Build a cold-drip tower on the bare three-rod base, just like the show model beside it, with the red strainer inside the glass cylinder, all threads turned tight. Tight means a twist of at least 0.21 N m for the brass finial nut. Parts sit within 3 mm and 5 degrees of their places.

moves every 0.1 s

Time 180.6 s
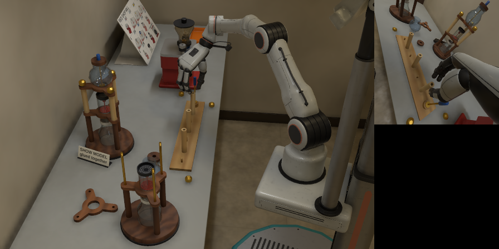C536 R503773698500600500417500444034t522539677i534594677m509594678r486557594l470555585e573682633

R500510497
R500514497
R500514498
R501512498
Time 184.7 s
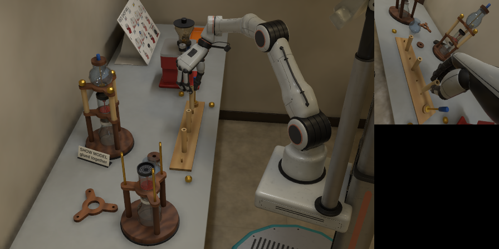C536 R501770693499600501417500444011t521549676i534580678m509583678r485560580l469559572e573678629

R482470461501497500500
R481469459501496500500
R481469458500496500500
R481469458499496500500
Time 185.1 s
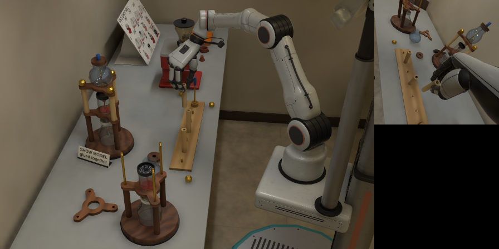C536 R492758676499600503420501439011t521550676i534580678m509583678r485560580l469559572e573668616

R481470458499496500500
R482471458499496500500
R482471457498495500500
R483471456498495500500
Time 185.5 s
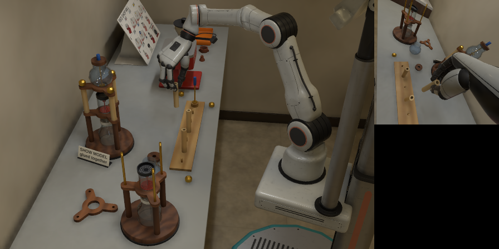C536 R485745657499600502424501434011t521550676i534580678m509583678r485560580l469559572e574662606

R483473456498496500500
R483474455498496499500
R483475454498496499500
R484476454499496500500
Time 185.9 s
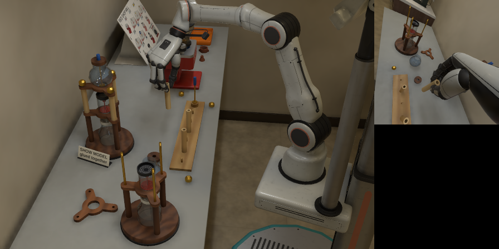C536 R477734637501600501429501430011t521550676i534580678m509583678r485560580l469559572e574659598

R485477453499496500500
R485478453498496500500
R484479452498496500500
R485480452499497500500
